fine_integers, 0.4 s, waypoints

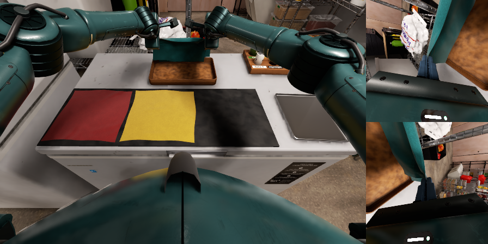R 789 -107 992, 81 -2 -58, 58 0 81, 2. L 790 111 992, 81 -1 -58, -58 0 -81, 2. Base. Head 0 52. Camera 104 0 1297, 61 0 -79, 0 -100 0
78906,-10694,99166,16511,16423,8274,234,78998,11074,99165,-16523,16543,-8543,194,0,0,0,-17,9088

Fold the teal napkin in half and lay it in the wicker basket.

79294,-10795,98949,16394,16304,8395,531,79485,11165,99048,-16465,16342,-8621,0,0,-15,-1,-6,9085
